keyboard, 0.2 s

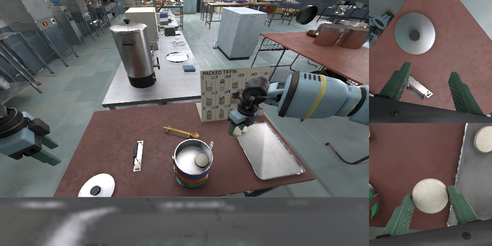R 233 440 344, 0 100 0, 89 0 45, 53. L -399 340 179, 0 100 0, -64 0 77, 60. Base. Head 0 49. Camera 587, 0 75 66, 100 0 0

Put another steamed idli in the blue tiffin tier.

R> a48 r25 s9 x2
